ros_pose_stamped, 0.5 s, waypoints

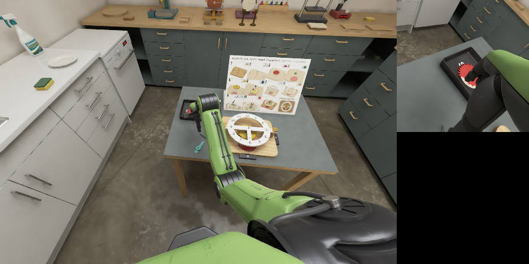R 613 -145 105, 0 0 -100, 100 3 0, 69, tips 15 -11 123, 15 102 125, 6 44 74, -10 41 66. Base. Camera 122 -20 669, 59 -17 -79, -27 -96 0
pose: {position: {x: 0.6129, y: -0.1449, z: 0.1054}, orientation: {x: 0.695, y: 0.719, z: -0.001, w: 0.000}}
gripper: {position: 0.0685}
thumb: {thumb_x: 0.0153, thumb_y: -0.0109, thumb_z: 0.1234}
index: {index_x: 0.0155, index_y: 0.1016, index_z: 0.1251}
middle: {middle_x: 0.0058, middle_y: 0.0437, middle_z: 0.0744}
ring: {ring_x: -0.0099, ring_y: 0.0405, ring_z: 0.0663}
base: {forward: 0.0000, left: 0.0000, turn_left: 0.000}

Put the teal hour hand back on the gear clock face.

pose: {position: {x: 0.5833, y: -0.1439, z: 0.0827}, orientation: {x: 0.695, y: 0.719, z: 0.000, w: -0.001}}
gripper: {position: 0.0330}
thumb: {thumb_x: 0.0156, thumb_y: 0.0159, thumb_z: 0.1073}
index: {index_x: 0.0155, index_y: 0.0783, index_z: 0.1074}
middle: {middle_x: 0.0057, middle_y: 0.0438, middle_z: 0.0740}
ring: {ring_x: -0.0100, ring_y: 0.0407, ring_z: 0.0659}
